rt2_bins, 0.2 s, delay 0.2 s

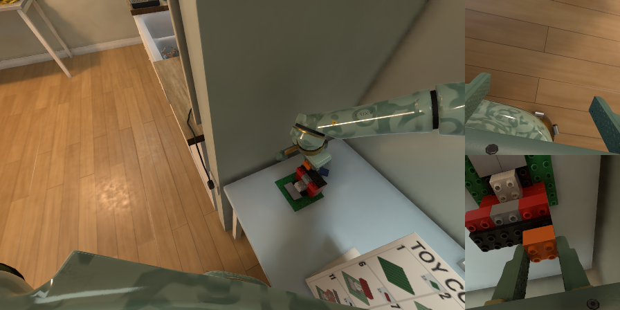R 515 -190 862, 23 -34 -91, 82 57 0, 31. L -59 315 513, -20 30 -93, 84 55 0, 110. Base. Camera 139 12 1361, 58 10 -81, 16 -99 0

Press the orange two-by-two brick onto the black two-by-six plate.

0 127 128 125 128 128 128 202 128 128 128 128 128 128 0 128 128 128
